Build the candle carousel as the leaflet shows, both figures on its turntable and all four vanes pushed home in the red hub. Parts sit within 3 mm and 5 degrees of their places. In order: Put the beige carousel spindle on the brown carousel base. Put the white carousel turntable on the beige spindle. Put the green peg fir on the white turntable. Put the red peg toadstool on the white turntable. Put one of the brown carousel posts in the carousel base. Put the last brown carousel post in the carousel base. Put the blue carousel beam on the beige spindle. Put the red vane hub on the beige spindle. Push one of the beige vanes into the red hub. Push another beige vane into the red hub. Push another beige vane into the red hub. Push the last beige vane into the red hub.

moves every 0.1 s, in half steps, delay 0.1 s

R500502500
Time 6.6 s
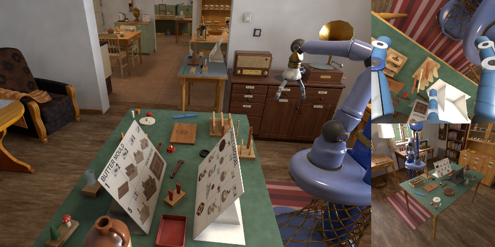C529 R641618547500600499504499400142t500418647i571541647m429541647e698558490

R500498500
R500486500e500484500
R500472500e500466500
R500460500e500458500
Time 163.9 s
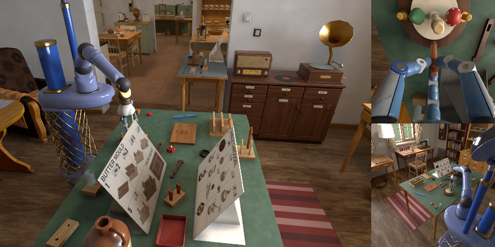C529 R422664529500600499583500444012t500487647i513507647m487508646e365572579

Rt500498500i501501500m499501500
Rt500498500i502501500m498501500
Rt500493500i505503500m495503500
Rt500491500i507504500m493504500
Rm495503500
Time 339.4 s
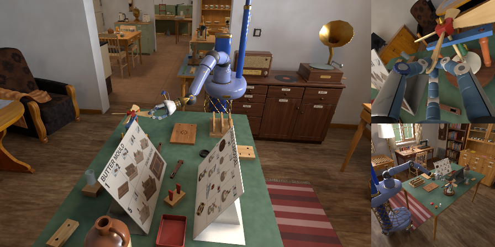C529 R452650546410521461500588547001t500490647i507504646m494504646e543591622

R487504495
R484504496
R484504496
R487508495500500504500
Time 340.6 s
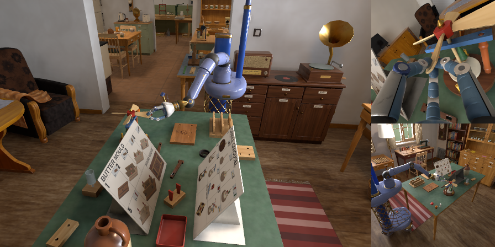C529 R449652547410515459493588548001t500490647i507504646m494504646e542595621

R497504494
Rt500510495i496494497m504494497
R498504495t500501500i500499500m501500500
R498506495t500499500i501500500m499500500
R498506495t500499500i501500500m498500500
R498508495t500499499i502501499m498500499
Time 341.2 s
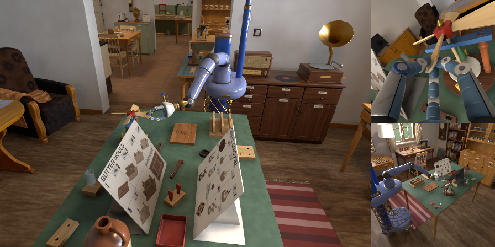C529 R449652547410514459493588548004t500488648i508505647m493506646e542595621

R500508496t500498499i503501499m497501499
Rt500492499i509504500m491505500
Rt500490499i509505501m490505501
Rt500494500i507504501
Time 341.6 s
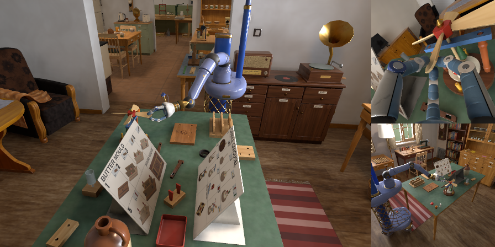C529 R450652547410514459492588548015t500482647i513508646m488508646e543595621

hold
Rt500501500
R505504494m499500500
R523506494
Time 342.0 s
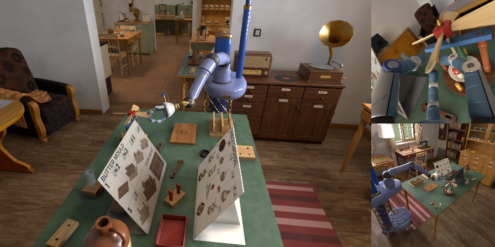C529 R450652547410514459493588548026t500479647i518510647m482511647e543595621

R533506493
R533504493
R524504492
R509504496
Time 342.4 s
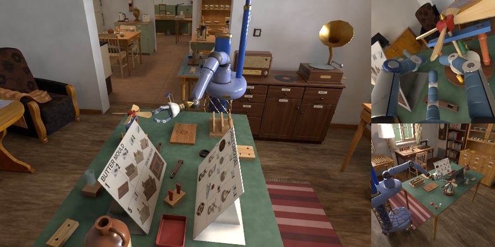C529 R458652547410514459492588548026t500479647i518511647m482511647e547592620

R498504495
hold
hold
R516488495t500494500i505503500m495503500
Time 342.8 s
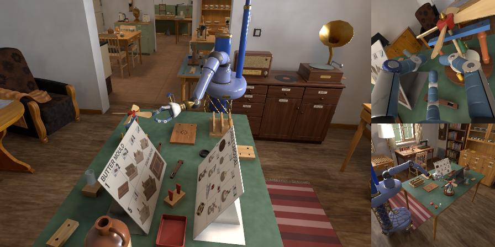C529 R458652547410515459493588548026t500479647i518511647m482511647e548592620

R537470494t500489500i510506500m490505500
R556454493t500484500i514508500m486508500
R565446493e538414522
R556454493t500494500
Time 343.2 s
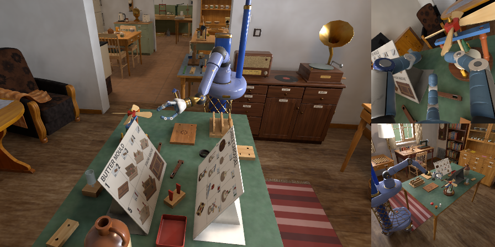C529 R468644547410514459492588547051t500465647i529517647m471517647e553585621

R539468494
R519486494
hold
R496504495
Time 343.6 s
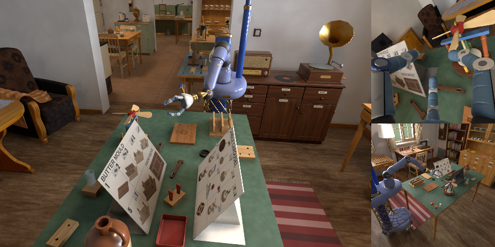C529 R476638546410514459492588548060t500462647i533519647m467519647e558576623

hold
hold
hold
hold
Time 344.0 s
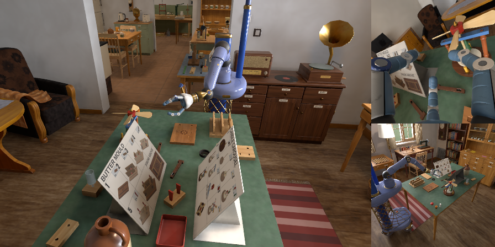C529 R476638546410514459493588548060t500462647i533519647m467519647e558576623

hold
hold
hold
hold
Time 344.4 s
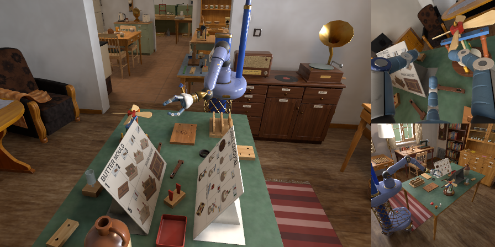C529 R476638546410514459493588548060t500462647i533519647m467519647e558576623

done
